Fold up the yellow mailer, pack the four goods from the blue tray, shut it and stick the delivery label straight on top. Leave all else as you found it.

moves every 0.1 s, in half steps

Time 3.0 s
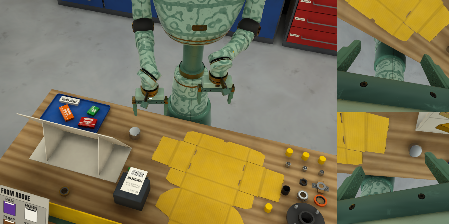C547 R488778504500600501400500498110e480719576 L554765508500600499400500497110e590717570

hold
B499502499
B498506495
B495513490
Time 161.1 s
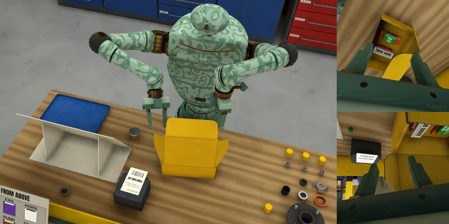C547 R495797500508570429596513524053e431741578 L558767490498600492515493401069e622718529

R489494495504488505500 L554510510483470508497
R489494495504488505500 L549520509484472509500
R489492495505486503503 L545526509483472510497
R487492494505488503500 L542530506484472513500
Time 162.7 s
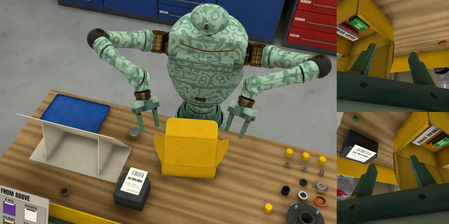C547 R487793496520578441583518553061e429741583 L574791488468578446570481431060e661738535

hold
L500498500
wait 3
R515504478497502501493 L484504482499500502493
R526508455497502501469e530492453 L466510460499500502470
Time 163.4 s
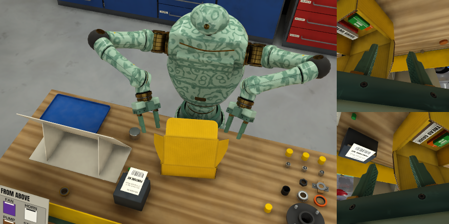C547 R489793493520578440583519552043e430741581 L572792486468578446570481431039e659738533

R530510445498502499500e535490449 L460512451
R527508453 L465506459498498499500
R518502474 L479500478
hold
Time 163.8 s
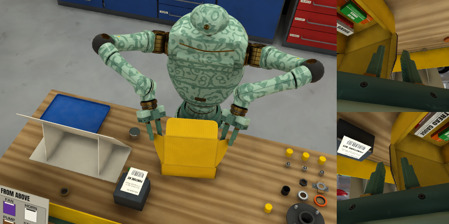C547 R494795485519578440584518551030e436739572 L566793478469578446570480432030e651738528

R502498501
R502498501498500499470 L501498503499500502470
hold
hold
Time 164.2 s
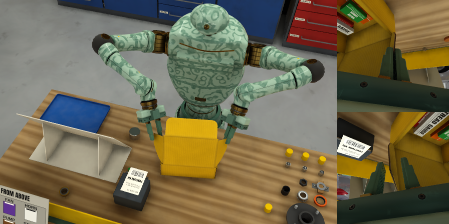C547 R494795485520577440584518551030e436740572 L566793479468577445571481432002e651738528

hold
hold
hold
hold
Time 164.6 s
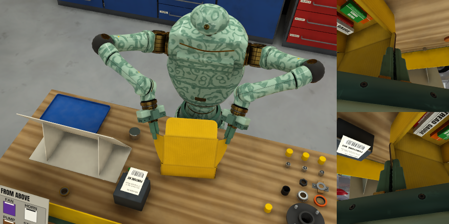C547 R494795485520577440584518551002e436740572 L566793478468577445571481432002e652738528

hold
R506498502501514498500 L493498503503486502504
R513496502504530493504 L487498505505470506500
R521496502507542490500 L481496507509456508500
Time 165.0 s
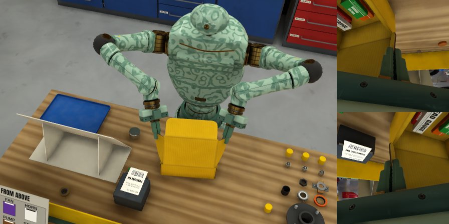C547 R496795485514578439592513538002e437739570 L564793479474578443581486443002e649737526

R525496502506550487500 L477496509511448512500
R528496502505556486500 L473496508507442514500e430478482
R530496501503558485500 L470498509505440513500e424474484
R528500502499554487500 L471498507503444514500
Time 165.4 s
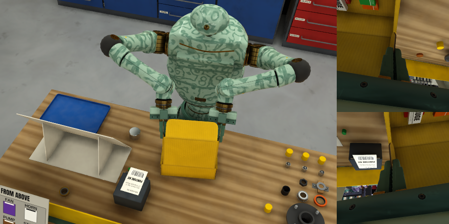C547 R502794485497580439600502497002e446734563 L558793480491579440598498482002e634732522

R524502504493546488500e545482473 L474500509498450513500
R515512513482526495500 L485510514486470510500
R505522521470508501500 L497520522472490505500
R501526523467498502500 L503524524467502502500
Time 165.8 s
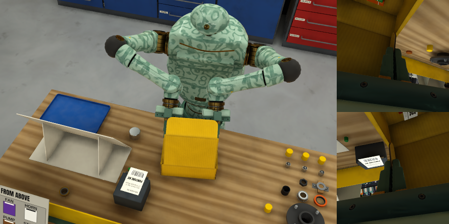C547 R504797488489569428598497481002e451733560 L556796484498569428600503500002e624731521

R498526521471496504500 L505524521470504501500
R500522517477494506500e507506493 L506522516474506499500
R509522516478494504500e561440496 L505518513477506499500
R502516511486496503500e594404504 L502510511484504499500
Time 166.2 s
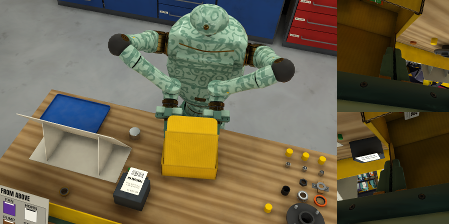C547 R505802491490553416599496486002e456730559 L557801487495554416600503496002e618730520

R497506508e562438508 L502504508
hold
hold
hold
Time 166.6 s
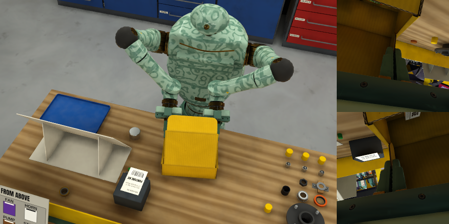C547 R504802492490552415599497487002e464722560 L557801487495553415600503496002e617730520

L500500500500502500522
L501502506501504498500
L504510527511502498500
L509518547522498496500
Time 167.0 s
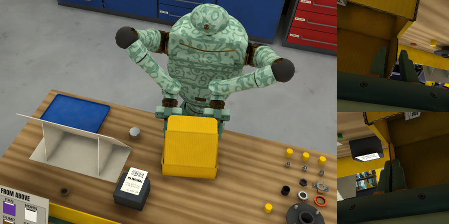C547 R504802492490552415599497487002e464722560 L557803491494558419600502494024e618730520

L538516540521490490500
L570504521513484485503
L598486499512484479500e558474525
L608466484515490474506e590466539
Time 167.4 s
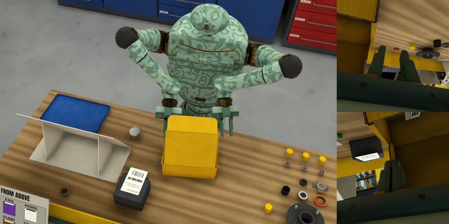C547 R504802492490552415599497487002e464722560 L573802494510566426599489503033e625728523

L587440475526512472500e613468555
L553420471540534474504e611480561
L518414474545546477500e582496543
L493416478544552482506e536500522
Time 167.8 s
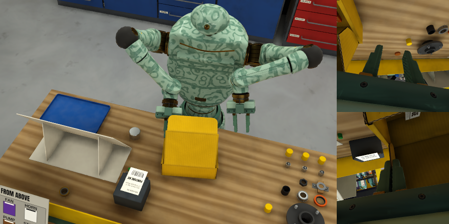C547 R505802492490552415599497487002e464722560 L583788489508581442594475478037e646724534

L476422481543556483500
L463432487541558482510
L445450496536562483500
L427464504532566485511
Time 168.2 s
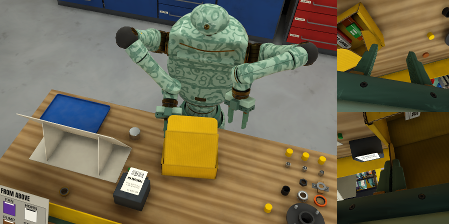C547 R505802492490552415599497487002e464722560 L573772487499596471566479428064e641720533

L418472507531568487500
L418478507529566489509
L415492505530566491500
L412510501529566493506
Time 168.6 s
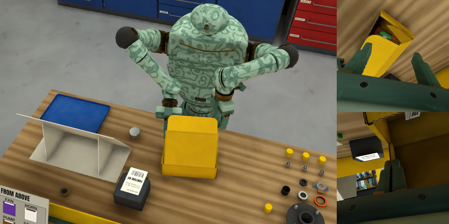C547 R504802492490552415599497487002e464722560 L555769488498600495522495403079e620720528

L416534496529560496500
L423552496526552498500
L453558497514530500500
L486554500504510501500
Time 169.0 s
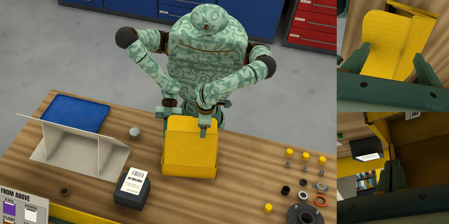C547 R504802492490552415599497487002e464722560 L541778487501599511492511401079e600728523

L503532499500502500500
hold
hold
L500500500
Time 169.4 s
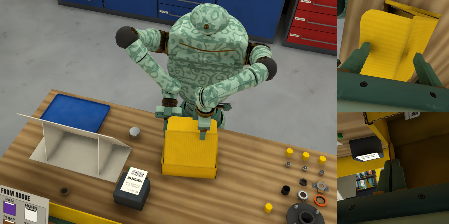C547 R504802492490552415599497487002e464722560 L542783487501599511491511401079e601730521

R497502501503502499522
R497502501503500499500e505494503
R497502505504498501500e507488507 L500502500500500500503
R502508526512498501500e493492510 L501508503
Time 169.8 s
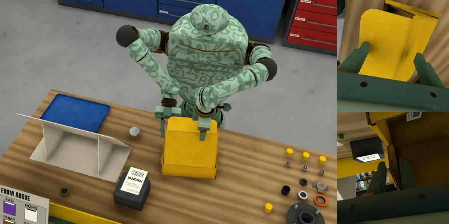C547 R504803492491554417599498488024e465720560 L542783487501599511491511401082e601730521

R500516546520502499500e476504510 L502516508
R477516548521508502500e462512513
R449510533518512510509e459510518 L501504503
R428506514518512505500e433522532
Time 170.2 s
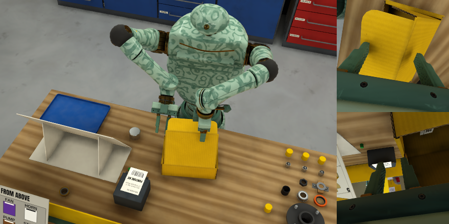C547 R497806501484565426598504482033e458722563 L542785488501599511491511401082e602731521

R421508495521506497521e404550541
R440514478530488481500e385580552
R468518469535474466516e401594546
R482516466536468457500e430590532
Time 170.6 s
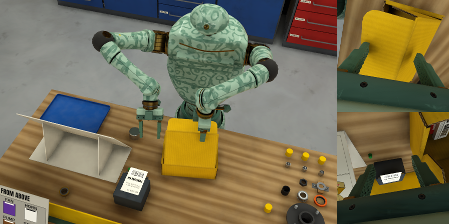C547 R486809496504582443599490492066e436737573 L542785488501599511491511401082e602731521

R486514467535468456509e459572514
R490508472525474464500
R495502479518480474500
R498500492510488485500
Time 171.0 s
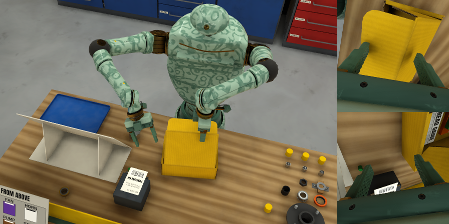C547 R484811490533586462594466504075e431748574 L542785488501599511491511401082e602731521

R501500498
hold
hold
R521508505
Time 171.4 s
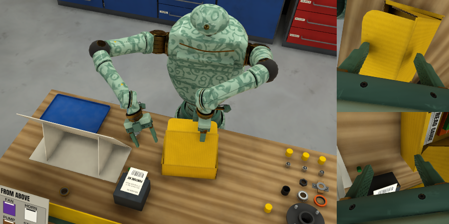C547 R484811490534586462594465505075e431749574 L542785488501599511491511401082e602731521

R538518509
R539522507500502500500
R531522504
R521522505
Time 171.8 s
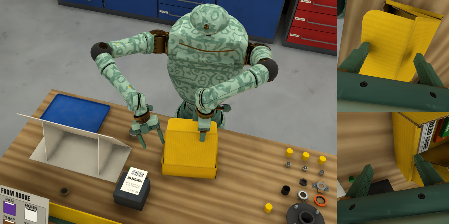C547 R492816492534586462594465504075e433750570 L542785488501599511491511401082e602731521

R508520503
R503520502
R503522502
R502524501
